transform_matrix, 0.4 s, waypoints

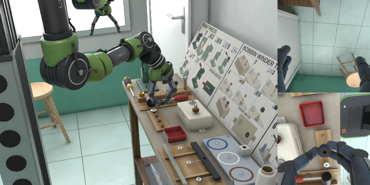R 403 18 120, -2 0 -100, -100 -1 2, 15, tips 0 -17 145, 12 14 146, -12 15 146. L 284 730 223, 0 0 -100, -100 0 0, 126, tips 0 75 145, 12 -74 147, -12 -74 147. Base. Camera 123 -1092 689, 16 89 -42, 98 -20 -6
right matrix: 0.011 -1.000 -0.019 0.403 -1.000 -0.011 -0.001 0.018 0.001 0.019 -1.000 0.120; gripper: 0.015; thumb: 0.000 -0.017 0.145; index: 0.012 0.014 0.146; middle: -0.012 0.015 0.146
left matrix: 0.000 -1.000 -0.002 0.284 -1.000 0.000 -0.002 0.730 0.002 0.002 -1.000 0.223; gripper: 0.126; thumb: 0.000 0.075 0.145; index: 0.012 -0.074 0.147; middle: -0.012 -0.074 0.147
base: 0.000 0.000 0.000

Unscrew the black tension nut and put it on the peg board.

right matrix: 0.012 -1.000 -0.021 0.402 -1.000 -0.012 -0.001 0.019 0.001 0.021 -1.000 0.074; gripper: 0.000; thumb: 0.000 -0.003 0.139; index: 0.012 0.007 0.143; middle: -0.012 0.005 0.143
left matrix: 0.000 -1.000 -0.003 0.284 -1.000 0.000 -0.003 0.730 0.003 0.003 -1.000 0.223
